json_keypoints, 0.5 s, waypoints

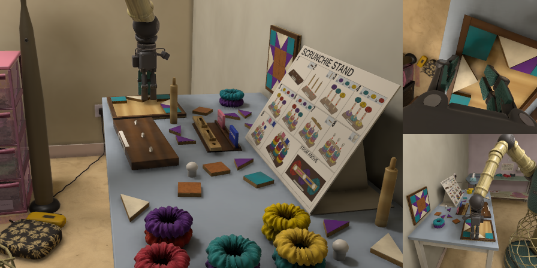R 756 164 33, 0 0 -100, -26 -97 0, 58. Base. Camera 110 -1238 474, 49 79 -36, 85 -52 3
{"arm": {"points": [755.2, 163.7, 153.1, 765.7, 201.3, 33.1, 745.6, 126.0, 33.1]}, "base": [0.0, 0.0, 0.000]}

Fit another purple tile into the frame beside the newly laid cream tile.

{"arm": {"points": [770.7, 138.1, 187.4, 778.2, 176.6, 67.5, 764.4, 99.8, 67.4]}}
